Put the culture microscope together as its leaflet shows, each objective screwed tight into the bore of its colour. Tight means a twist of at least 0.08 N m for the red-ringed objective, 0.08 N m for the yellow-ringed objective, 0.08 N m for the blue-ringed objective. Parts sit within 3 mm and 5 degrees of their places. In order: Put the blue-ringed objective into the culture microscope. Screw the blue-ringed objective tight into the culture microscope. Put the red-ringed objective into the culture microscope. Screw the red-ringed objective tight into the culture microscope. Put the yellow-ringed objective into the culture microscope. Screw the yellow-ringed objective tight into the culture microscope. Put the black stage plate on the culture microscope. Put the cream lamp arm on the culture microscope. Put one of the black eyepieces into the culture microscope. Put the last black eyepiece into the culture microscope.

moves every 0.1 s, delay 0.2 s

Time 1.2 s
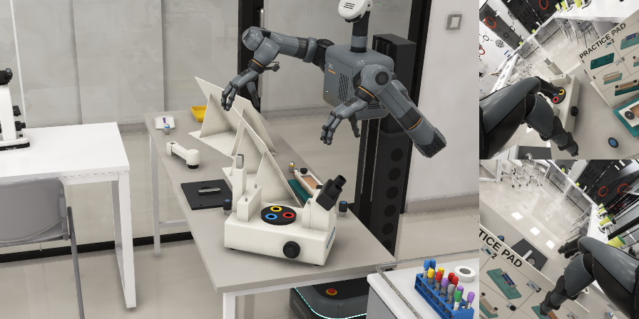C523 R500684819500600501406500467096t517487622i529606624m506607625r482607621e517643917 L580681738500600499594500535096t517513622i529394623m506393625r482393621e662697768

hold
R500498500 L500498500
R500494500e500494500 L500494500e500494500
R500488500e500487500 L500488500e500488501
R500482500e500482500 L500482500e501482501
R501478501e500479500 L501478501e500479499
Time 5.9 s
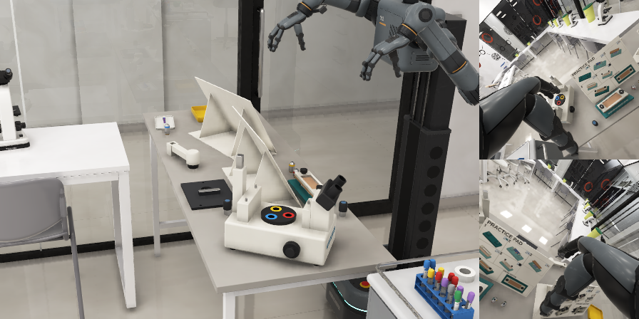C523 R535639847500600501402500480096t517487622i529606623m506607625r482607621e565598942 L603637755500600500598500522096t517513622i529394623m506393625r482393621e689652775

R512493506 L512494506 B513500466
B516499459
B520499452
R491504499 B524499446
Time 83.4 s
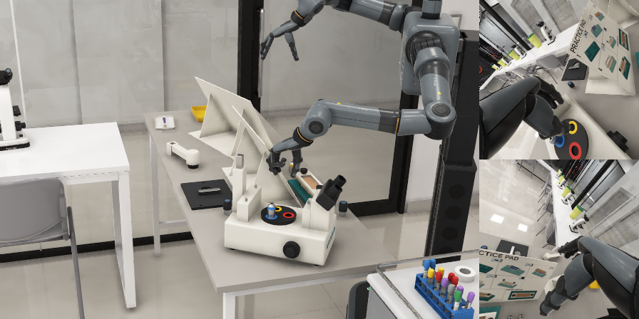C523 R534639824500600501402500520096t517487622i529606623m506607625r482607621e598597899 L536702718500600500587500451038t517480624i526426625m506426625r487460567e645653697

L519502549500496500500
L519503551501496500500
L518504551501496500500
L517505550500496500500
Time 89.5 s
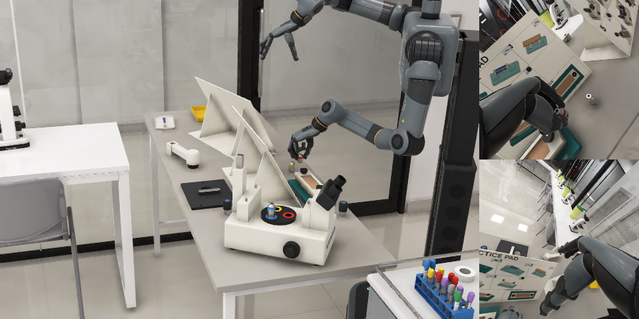C523 R533639825500600501402500520096t517487622i529606623m506607625r482607621e598597899 L559733820499600501600501501016t517469623i525437625m506437625r486458557e641691749

L502477451499485500500
L500479451499485500500
L499481450500485499500
L498483449500484499500
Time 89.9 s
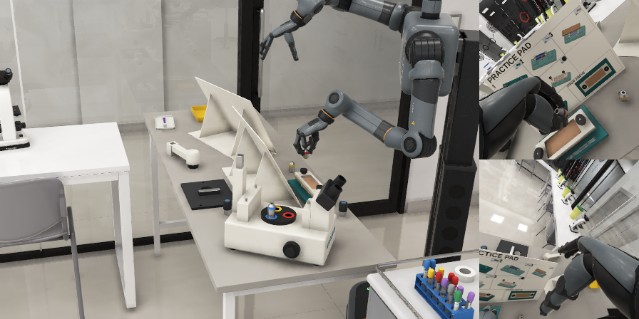C523 R533639824500600501402500520096t517487622i529606623m506607625r482607621e598597899 L561720798499600500596500527016t517469623i525437625m506437624r486458556e648690743

L496485448499484500500e508497489
L494486448499485500500e505497489
L492487448499485500500e503497492
L491488448499485500500e501497495
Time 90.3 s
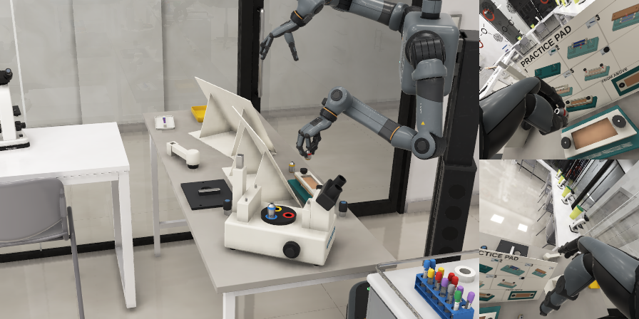C523 R533639824500600501402500520096t517487622i529606623m506607625r482607621e598598899 L559714779499600501589500545016t517469623i525437625m506437624r486458556e653688738

L491489449499485499500e498498495
L490490449499485499500e495499495
L489491449499485500500e493499496
L488493449500485500500e491499496
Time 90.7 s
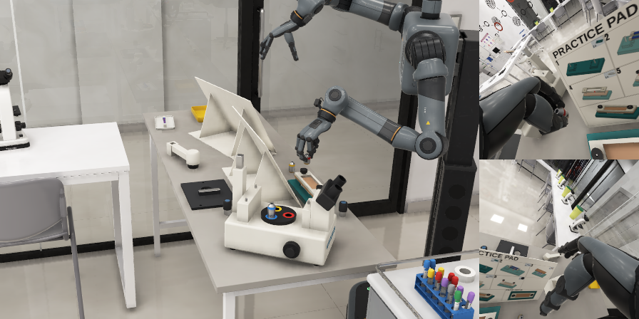C523 R533639824500600501402500520096t517487622i529606623m506607625r482607621e598597899 L555708753500600500575500566016t517469623i525437625m506437624r486458556e653687736

L487494449500485500500e487499495
L486495449499485500500e484498494
L485496450499485500500e482497494
L485499450499485500500e481497494
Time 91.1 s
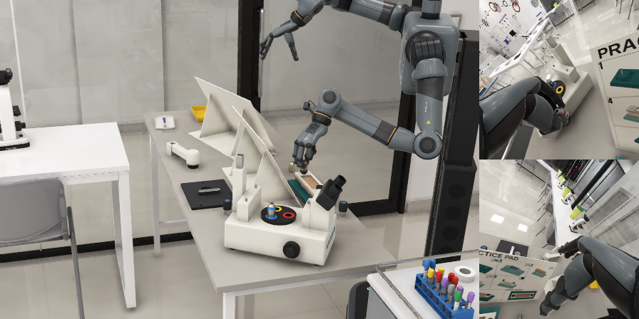C523 R533639824500600501402500520096t517487622i529606623m506607625r482607621e598598899 L549705731500600501558499581016t517469623i525437625m506437624r486458556e647687734

L484501450499485500500e479496493
L483505451499485500500e478495493
L483513454499485500500
L485521460499486500500
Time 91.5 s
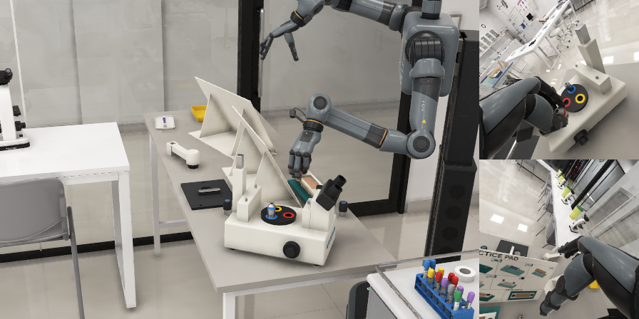C523 R533639824500600501402500520096t517487622i529606623m506607625r482607621e598597899 L543705712500600501541499591016t517469623i525437625m506437624r486458556e638685731

L490527473499490501500
L495528487499494501500
L499523497
L500516501
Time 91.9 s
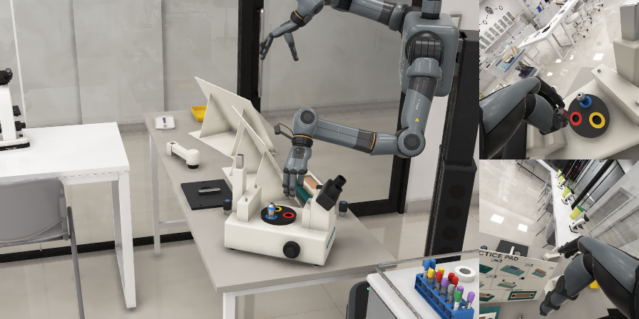C523 R533639824500600501402500520096t517487622i529606623m506607625r482607621e598597899 L537716696500600500523500597016t517469623i525437625m506437624r486458556e632684732

L500510501
hold
L500501500
hold
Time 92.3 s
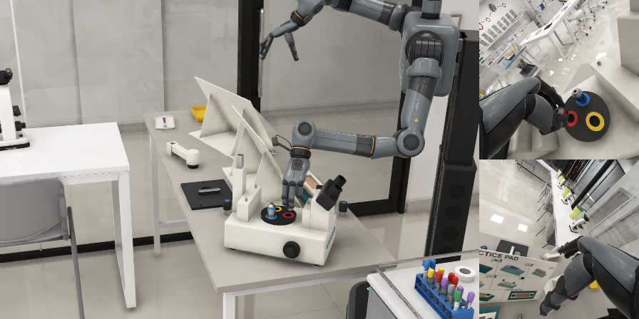C523 R533639824500600501402500520096t517487622i529606623m506607625r482607621e598597899 L537721697500600500523500597016t517469623i525437625m506437624r486458556e632684732

hold
hold
hold
L500503501
L499506502501500500500
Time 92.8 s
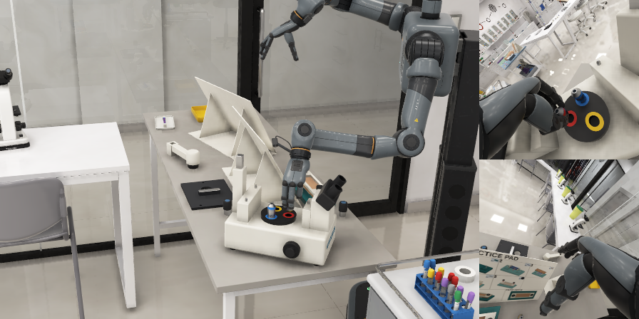C523 R533639824500600501402500520096t517487622i529606623m506607625r482607621e598597899 L537721697500600500523500597016t517469623i525437625m506437624r486458556e633685732

L499508503501500501500
L499507503501500501500
L500506500
L501505498
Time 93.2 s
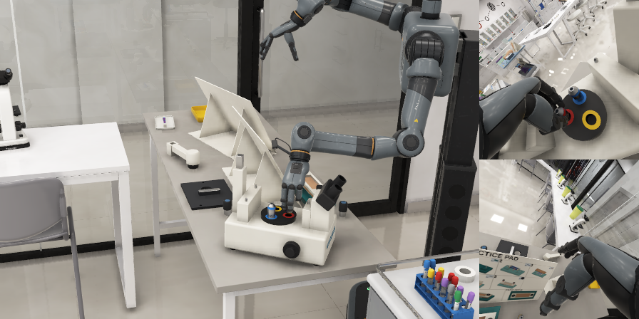C523 R533639824500600501402500520096t517487622i529606623m506607625r482607621e598597899 L537725698499600501523499597016t517469623i525437625m506437624r486458556e633685733

L502505497
L502505497500501500500
L501504499500507500500e508498493
L501502499500516500500
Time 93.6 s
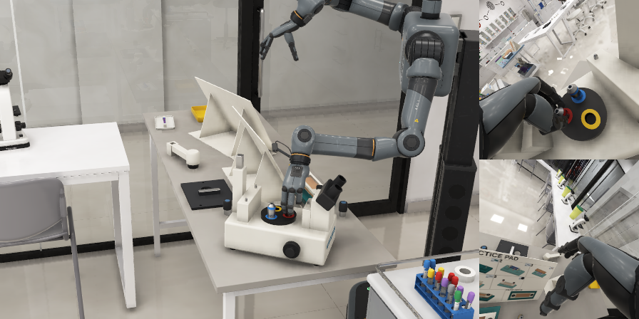C523 R533639824500600501402500520096t517487622i529606623m506607625r482607621e598597899 L537727697499600501524499597016t517470624i525437625m506437624r486458556e633685733

L501502499500531500500
L501502499501544501500
L502502499501551501500e533480463
L502502499500554501500
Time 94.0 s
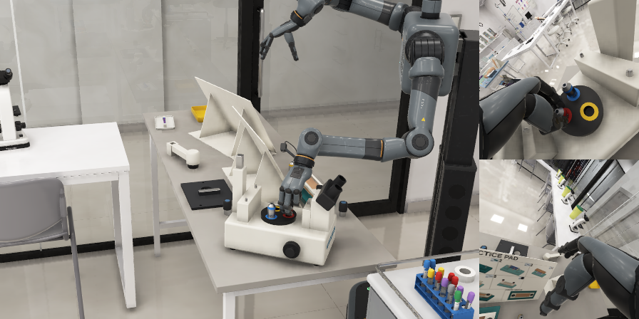C523 R533639825500600501402500520096t517487622i529606623m506607625r482607621e598597899 L537727697500600502562499579016t517470624i525437624m506438624r486458556e642682725

L502502499500554501500
L502502499501553501500
L502502499501551500500
L501503499501548500500t499487496m500504499e481464473
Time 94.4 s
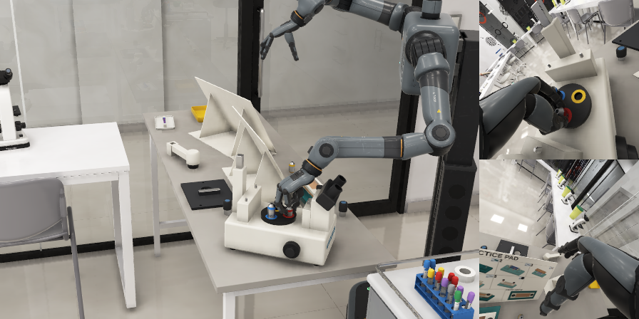C523 R533639824500600501402500520096t517487622i529606623m506607625r482607621e598598899 L537727697501600501599499511015t518469624i525437625m506438624r486458556e649667707

L500503500500547500500
L500503500500548499500t497489496i499510497
L499502500501543500500
L499501500501530500500
